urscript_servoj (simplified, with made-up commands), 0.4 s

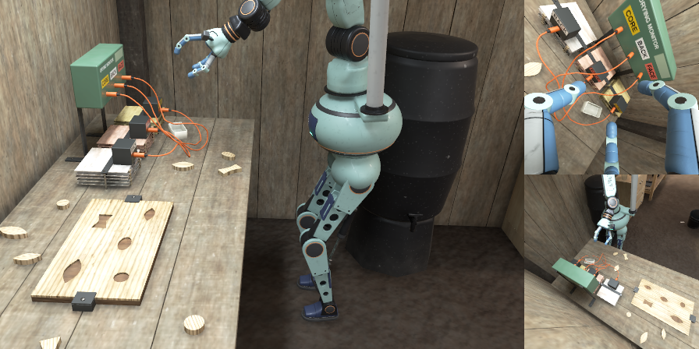R joints -32 10 126 77 -30 5, 512 187 1118, 79 -4 -62, 27 -88 40, 82, tips 0 -49 147, 43 25 147, -42 24 147. Torso joints 310. Base. Camera 326 1684 1529, -3 -88 -47, -100 2 3
servoj([-0.5599, 0.1720, 2.1906, 1.3457, -0.5151, 0.0884])
rq_move(108)
set_thumb([0.000, -0.049, 0.147])
set_index([0.043, 0.025, 0.147])
set_middle([-0.042, 0.024, 0.147])
set_torso([0.310])
set_base([0.000, 0.000, 0.0000])

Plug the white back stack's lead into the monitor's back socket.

halt
